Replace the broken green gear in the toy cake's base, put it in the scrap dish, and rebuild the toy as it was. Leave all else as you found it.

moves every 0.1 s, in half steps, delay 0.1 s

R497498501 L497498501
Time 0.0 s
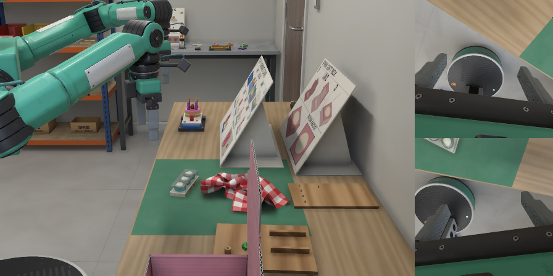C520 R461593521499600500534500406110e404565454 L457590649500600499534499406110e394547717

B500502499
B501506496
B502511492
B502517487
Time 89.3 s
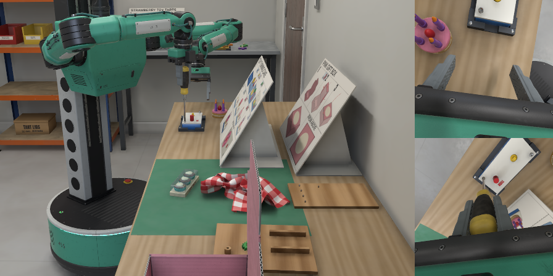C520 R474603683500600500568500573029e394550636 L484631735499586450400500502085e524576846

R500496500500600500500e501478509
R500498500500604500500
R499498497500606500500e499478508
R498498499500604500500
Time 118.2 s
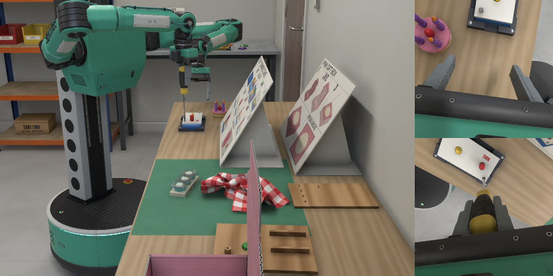C520 R475603683500600501571500429029e393541639 L484631735499586450400500502085e524576846

R498504499500394500500e507526492
R498504499500392500500
R496504499500392500500e504524493
R496504499501394498500
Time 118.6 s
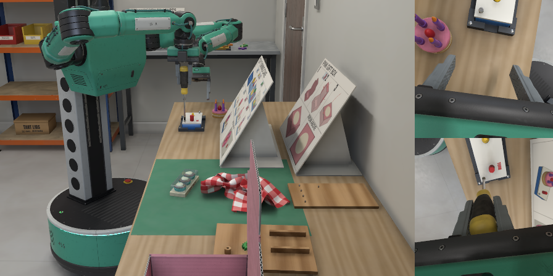C520 R475603683499600500600501500029e394546637 L484630735499586450400500502085e524576846

R496504499501394498500e503524492
R498502499500400500500
R498494499500440500500
R498486499500490500500
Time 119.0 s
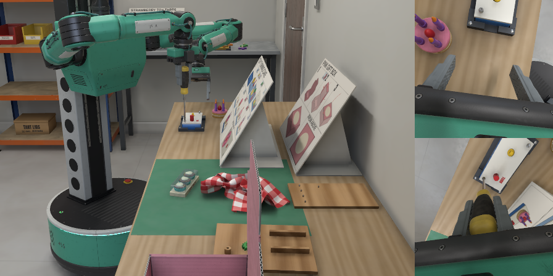C520 R474603683500600500572500569029e395550636 L484630735499586450400500502085e524576846

R498486499501544498500e497486503
R499492502499582497500e496480505
R498496499498602499500e499478508
R498498499500604500500
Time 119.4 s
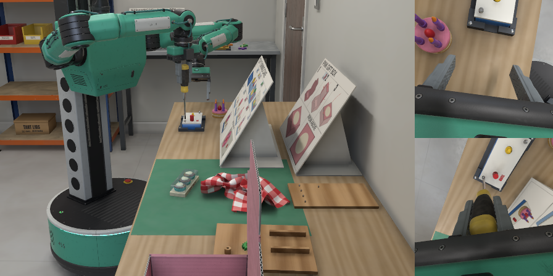C520 R475601683500600500586500550029e394548636 L484631735499586450400500502085e524576846

R500496500500606500500e499480508
R498498499500604500500
R498498499498604499500e499474510
R499498497498604499500
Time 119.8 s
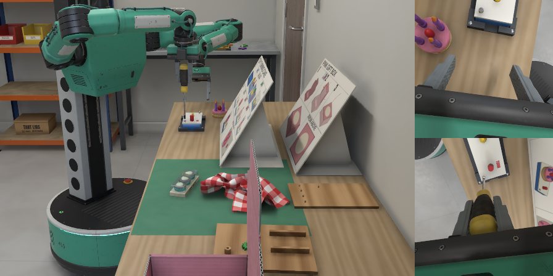C520 R475601683500600500597500475029e394543638 L484631735499586450400500502085e524576846

R498498499500604500500e499476510
R498498499501604498500
R498496499501606498500e496476511
R496498499500604500500
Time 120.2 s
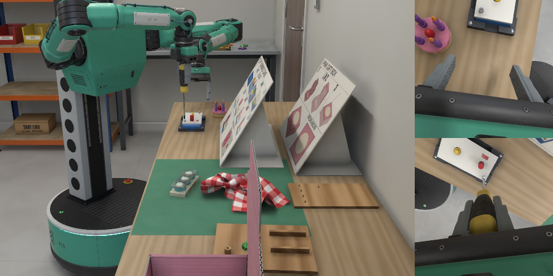C520 R475601682500600500543500410029e392536641 L484631735499586450400500502085e524576846

R496498499500604500500e499474515
R496498499500604500500
R496496499498604499500e499470516
R496498499498606499500
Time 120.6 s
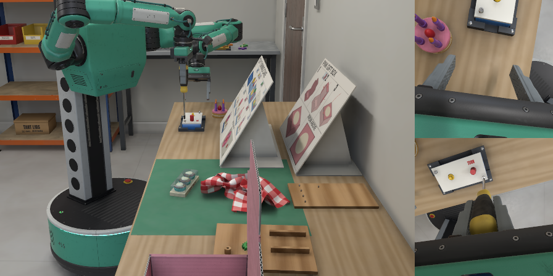C520 R475601682500600500477500403029e392532643 L484631735499586450400500502085e524576846

R496498501499606497500e499468521
R496498501501604498500
R496496501500604500500e501470523
R496498501500604500500
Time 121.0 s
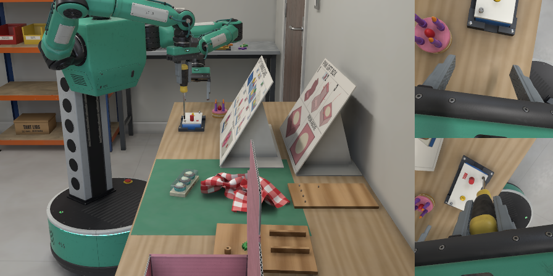C520 R474601682500600500415500448029e391525647 L484631735499586450400500502085e524576846

R497498501498604499500e503466530
R497498501499604497500
R497498501501604498500e504464533
R496498501500598500500
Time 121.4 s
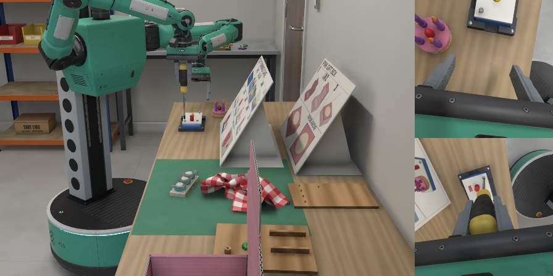C520 R474601682500600500403500523029e390517653 L484631735499586450400500502085e524576846

R497496501500562500500
R497498501
hold
hold
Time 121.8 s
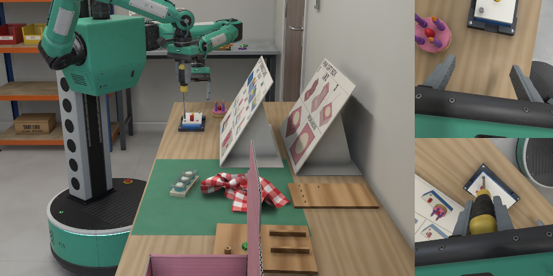C520 R474601682500600500423500564029e391512657 L484631735499586450400500502085e524576846

R498508499
R497516501
R497512501
hold
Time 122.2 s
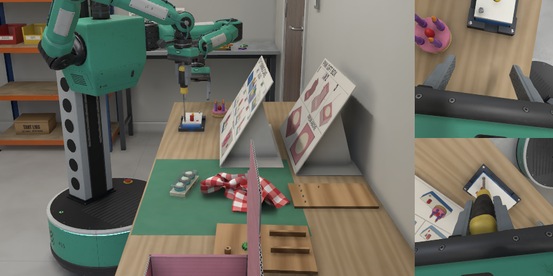C520 R474603682500600500423500564029e391513657 L484631735499586450400500502085e524576846

hold
R498504499500458500500e502518486
R498504499500414500500
R499504497502394501500e502542463
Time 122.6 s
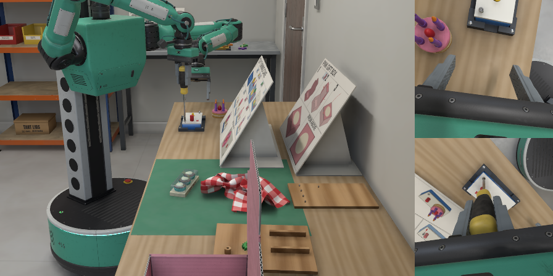C520 R474603683500600499411500546029e391516654 L484631735499586450400500502085e524576846

R497504497502394501500
R498504499502392501500e502540467
R498504499500392500500
R498504499500394500500e506540475
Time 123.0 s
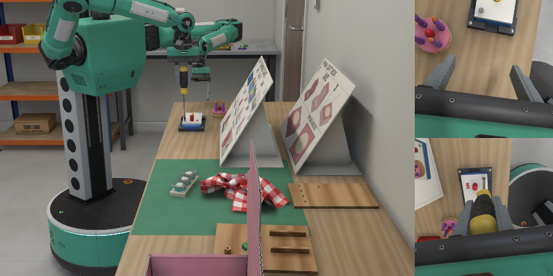C520 R474603682500600500402500480029e391522649 L484631735499586450400500502085e524576846

R498504499502394501500
R498504499501394503500e509538480
R498504499500394500500
R497504501500392500500e508534484
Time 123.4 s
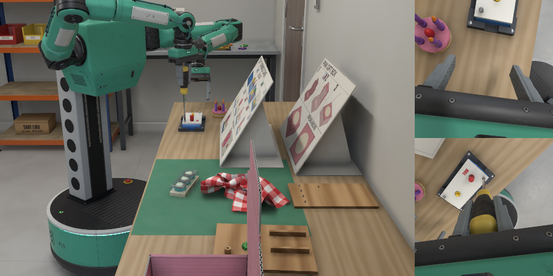C520 R475603682500600500444500417029e392529644 L484631735499586450400500502085e524576846

R499504502500392500500
R500504500499394502500e509532486
R498504499499394502500
R498504499500394500500e506530487
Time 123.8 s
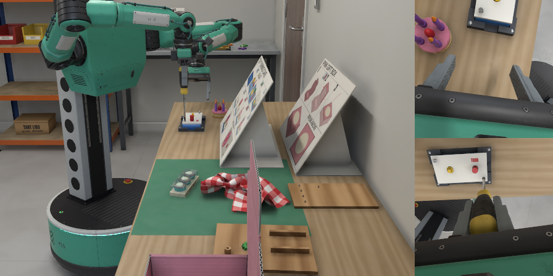C520 R475603682500600500520500402029e393536641 L484631735499586450400500502085e524576846

R498504499500400500500
R498504499500436500500
hold
hold
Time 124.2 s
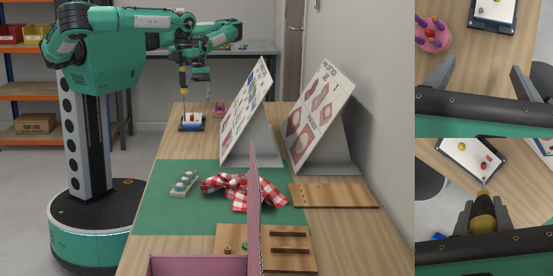C520 R475603683500600500575500434029e393541639 L484631735499586450400500502085e524576846

hold
R498500499500504500500
R498496499500508500500
R498490499
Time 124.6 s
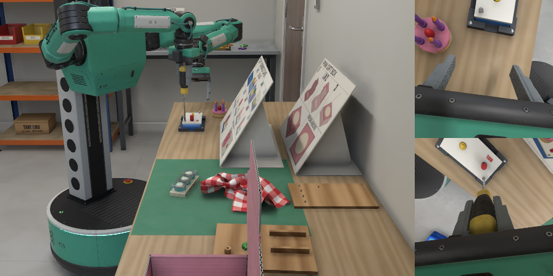C520 R475603682500600501575501434029e393541639 L484631735499586450400500502085e524576846

R496480501e498486506
R496458501498502499500
R496436499498498499500 L497498497503500499500
R497420489500482500500 L496496480511500499500
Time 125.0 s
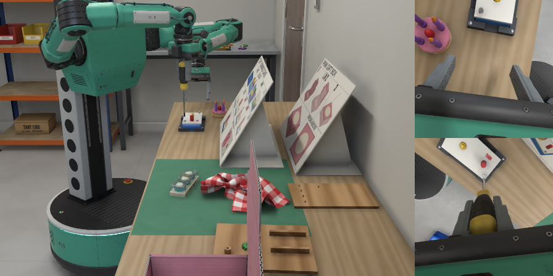C520 R475597682500600500574500432029e393538640 L484631735499587450400500502085e524576846

R495420477500464500500e487484502 L497492459519500500500
R492442461500444500500e485496495 L495488439526500498500
R490470454500432500500e484512486 L492486430532500498503
R489488450502426501500e485524480 L491484425534500499500
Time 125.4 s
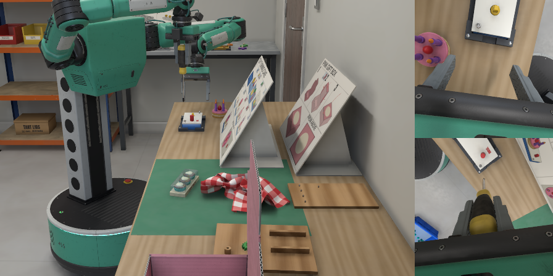C520 R474583677500600500591500459029e390535640 L484629725499593464400500502087e526572830

R490496453500426500500e487526481 L493484426532500498500
R490498454500426500500e487526483 L494484429532500498500
R490498454500424500500e489526484 L493482432532500498500
R490498453500424500500e489526484 L493484445525500500500
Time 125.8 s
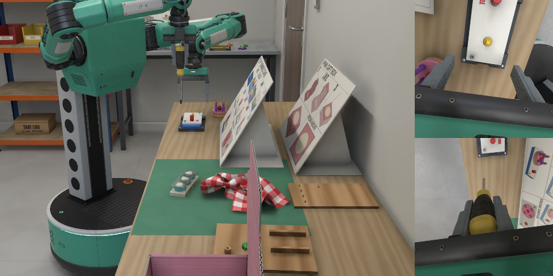C520 R472582666500600500599500513029e386540636 L482626709500599488400500502088e524565801

R492498455500424500500e490524486 L496488461517500499500
R493498458500426500500e489522488 L497494482509500499500
R494496456500426500500e491520489
R492496455500424500500e491520489
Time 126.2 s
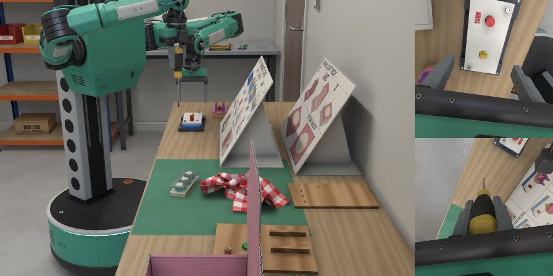C520 R470582655500600500577500564029e383544633 L481624701500600500400500502088e520562786

R492498455500426500500e489518490
R492498460500432500500
R494498466498442499500
R496498482498466499500
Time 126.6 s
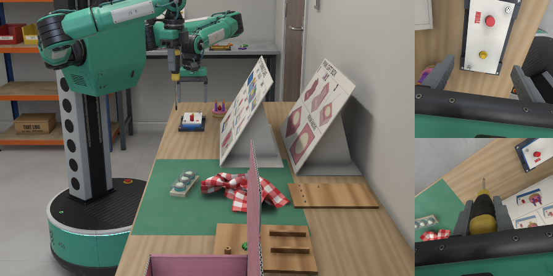C520 R469582646500600500535500594029e380548630 L481624702500600500400500502088e520562786

hold
hold
R499496502500500500500
R499498502
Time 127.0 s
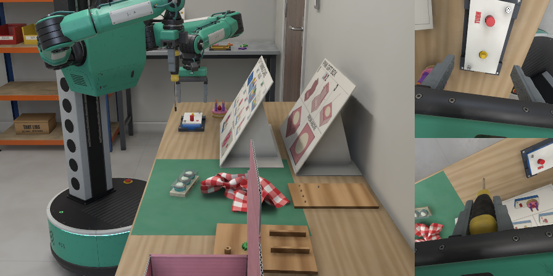C520 R468582644500600500526500597029e380549630 L481624702500600500400500502088e520562786

hold
hold
R501496504 L501498503
R500496506 L501500504
L501500504
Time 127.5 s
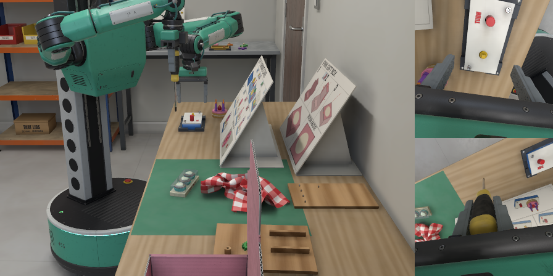C520 R469582644500600500526500597029e380549630 L481624702500600500400500502088e520562786

hold
hold
L499520496500500500497
L499542491
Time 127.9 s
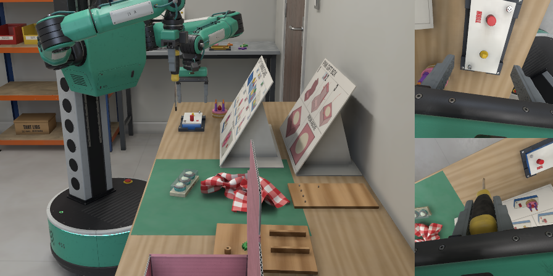C520 R469582645500600500526500597029e380549630 L482624702500600500400500502088e520562786

L498554493
L496552499e499526489
L497540501
L497526501
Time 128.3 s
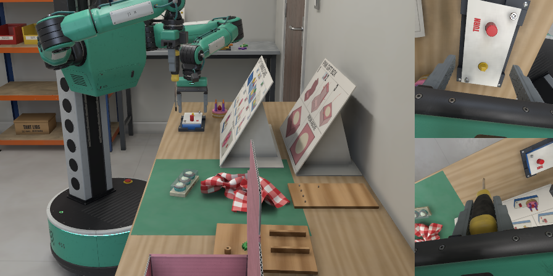C520 R469583644500600500526500597029e380549630 L482635700500600500400500502085e520567784

L499510502
L499502502
hold
L499498502500498500460
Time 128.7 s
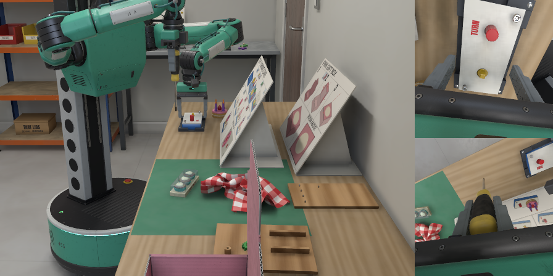C520 R469582645500600500526500597029e380549630 L481638700500600500400500502085e520569783

L499498502500498500460
L499498502500500500460
hold
hold
hold
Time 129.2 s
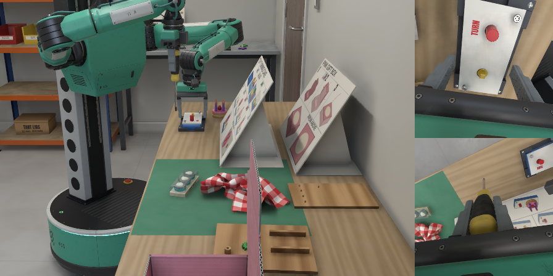C520 R469582645500600500526500597029e380549630 L481638700500600500400500502085e520569783

L499498502500500500460
L499498502500500500490
L499496502498500499490
L499492502498500499490
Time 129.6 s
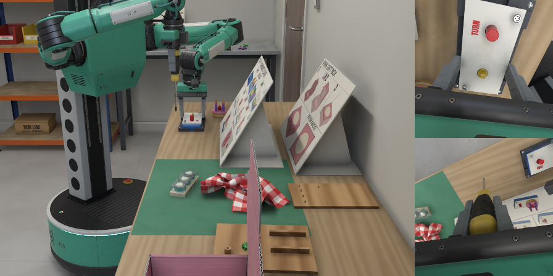C520 R469582645500600500526500597029e380549630 L481638700500600500400500502069e520569783

L499482502
L499466502
L499452502
L499452502
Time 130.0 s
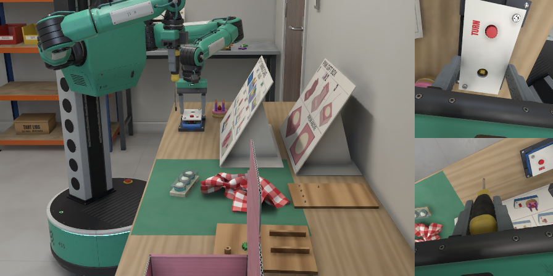C520 R469582645500600500526500597029e380549630 L482632700500600500400500502069e520566784

L499462502
L499476502
hold
hold
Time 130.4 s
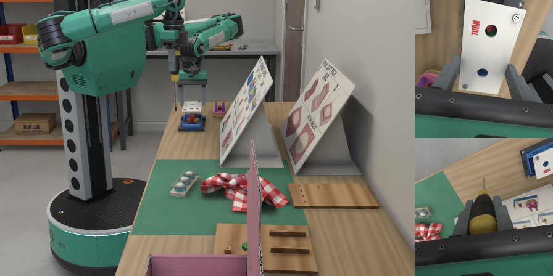C520 R469582645500600500526500597029e380549630 L481627700500600500400500502069e520564785

hold
L499498529e506496519
L500498557e515494545
L500498582e520496568
L500498597e520498580
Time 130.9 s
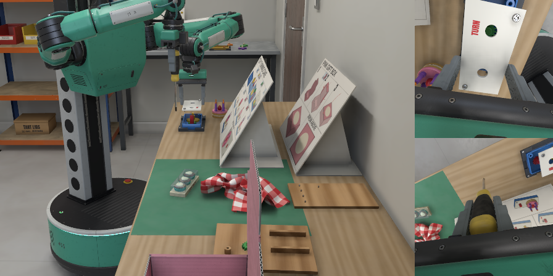C520 R469582644500600500526500597029e380549630 L481627706501600500400501502069e521563789

L500496601
L500498601
R499498502 L498500601
L500508597502500501500
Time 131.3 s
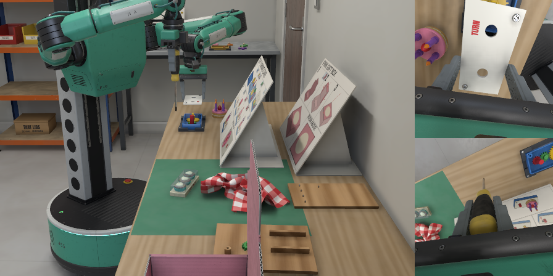C520 R469582645500600500526500597029e380549630 L482627726500600499400500502069e525563808

L500534576
L499560554e503530541
L497568528e504530518
L497558509
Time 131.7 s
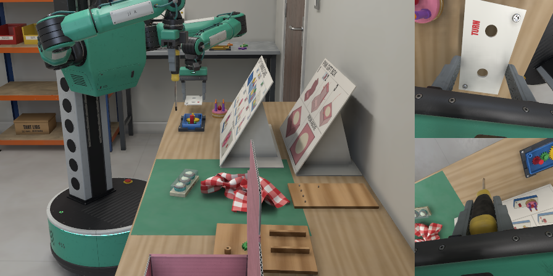C520 R469582645500600500526500597029e380549630 L482634743500600500400500502069e526567823

L497542501
L500524500
L500508500
L499502502500500500517
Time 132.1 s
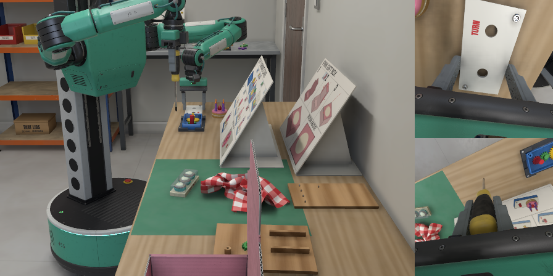C520 R469582645500600500526500597029e380549630 L482644744500600500400500502069e527572823

L497500501
hold
hold
hold
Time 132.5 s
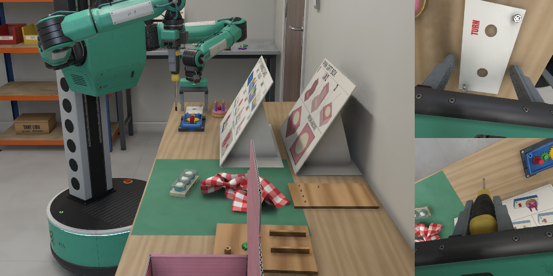C520 R469582645500600500526500597029e380549630 L482645744500600500400500502086e527572823

hold
L500464500
L500434494500500500490
L498426468
L498438436500500500485
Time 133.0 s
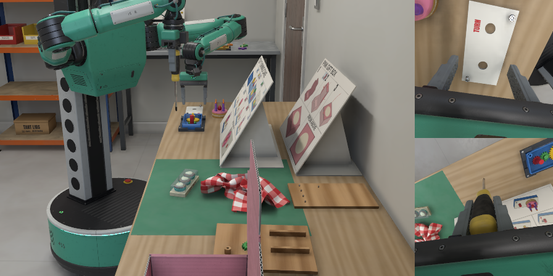C520 R469582645500600500526500597029e380549630 L482636743500600500400500502076e527569823

L498462409e493478411
L498488396500500500486e490486402
L498500392
L498500390498502499486
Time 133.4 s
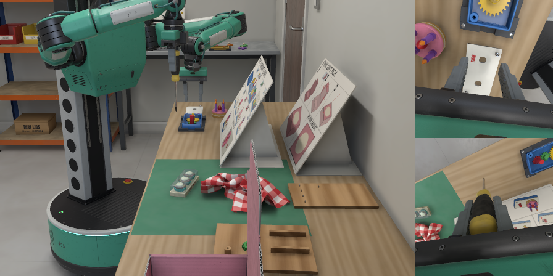C520 R469583645500600500526500597029e380549630 L482629720500600501400500502048e524564801

L498498392
L499498394498500499493
L498500415
L499500441e478502444
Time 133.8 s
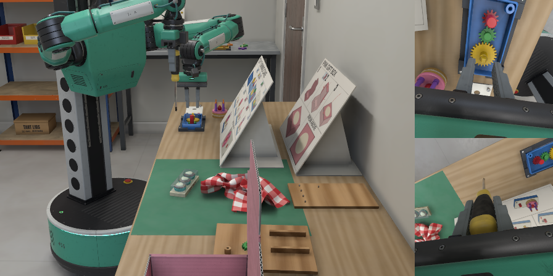C520 R469582645500600500526500597029e380549630 L481629700500600501400500502027e520565786

L500500468
hold
hold
hold
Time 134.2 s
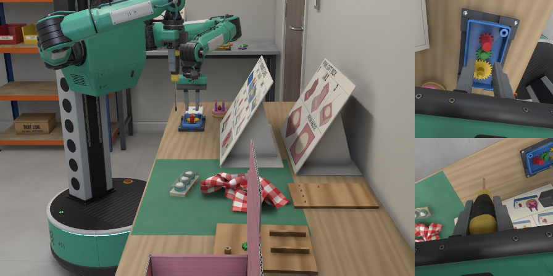C520 R469582645500600500526500597029e380549630 L481629693500600500400500502027e517565779

L499518502
L497536501500500500497
L499546504
L499544502
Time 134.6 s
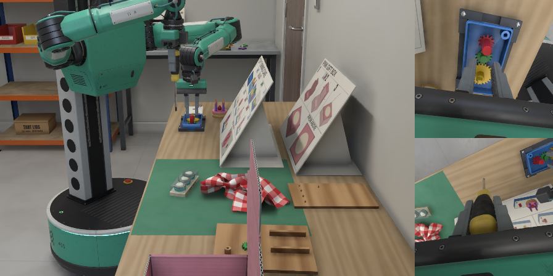C520 R469582645500600500526500597029e380549630 L481636693500600500400500502024e518569778

L499532504
L499520502
L499508502
hold
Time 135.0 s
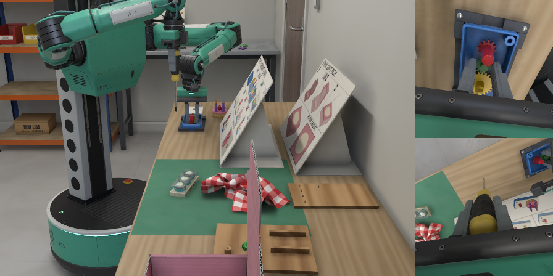C520 R469582645500600500526500597029e380549630 L481641694500600500400500502024e518572778

hold
L499498502500500500477
hold
hold
hold
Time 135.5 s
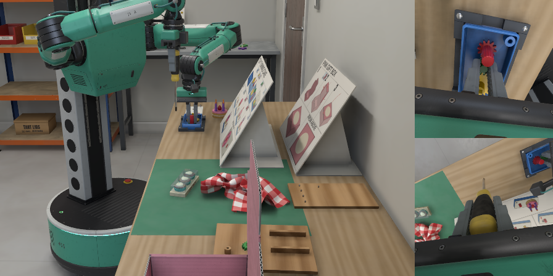C520 R469582645500600500526500597029e380549630 L481641694500600500400500502012e518572778

L499496502
L499488502
L499478502
L499460502e497474501
L499446502
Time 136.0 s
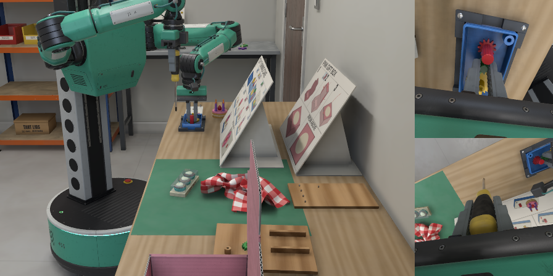C520 R469582645500600500526500597029e380549630 L481639693500600500400500502012e518571778

L499448502
L501460503
L499476502
hold
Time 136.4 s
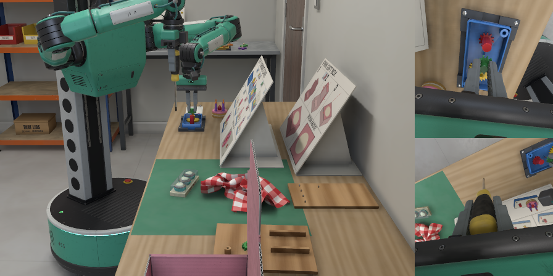C520 R469582645500600500526500597029e380549630 L481629694500600500400500502012e517565779

hold
hold
L494488532
L486476561
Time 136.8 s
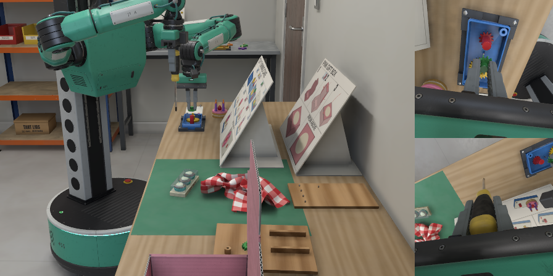C520 R469583645500600500526500597029e380549630 L481628694500600500400500502012e517565779

L480478586
L478490600e523490571
L490498606e523492583
L509498606
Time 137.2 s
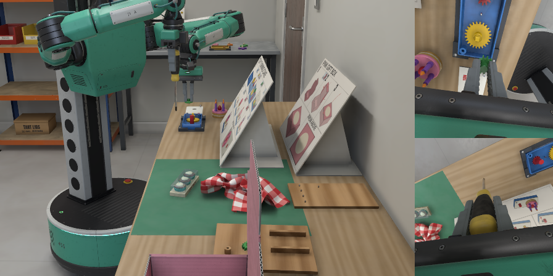C520 R469582645500600500526500597029e380549630 L477625713500600499400500502012e521562791

L539500599
L564498586
L580500571
L588500559e502508591
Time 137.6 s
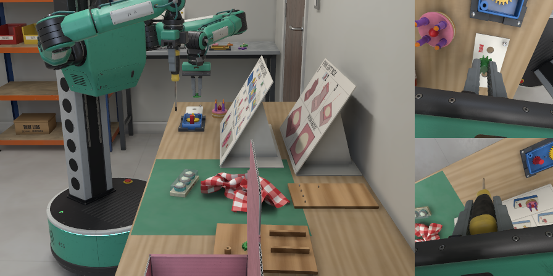C520 R469582645500600500526500597029e380549630 L487625732500600500400500502012e526563814

L597500551e496504581
L599498545
L600498541
L601498540
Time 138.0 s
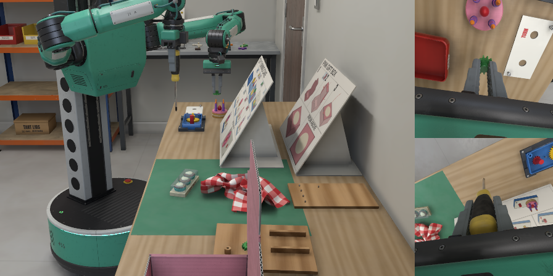C520 R469582645500600500526500597029e380549630 L508625743499600500400499502012e525565832

L599498539
L596500540
L580504533e494502523
L558506523
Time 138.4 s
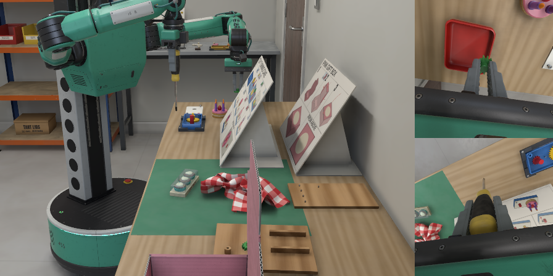C520 R469582645500600500526500597029e380549630 L531626752499600500400499502012e523568845

L530502512
hold
hold
hold
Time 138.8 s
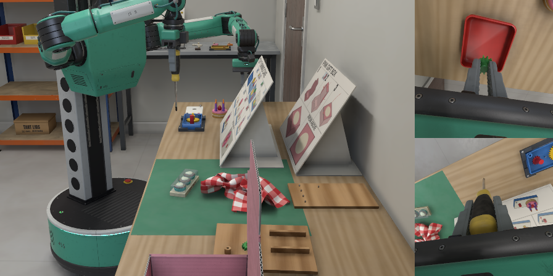C520 R469582645500600500526500597029e380549630 L535626753500600500400500502012e523568846

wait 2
L496498499
hold
L496498499
hold
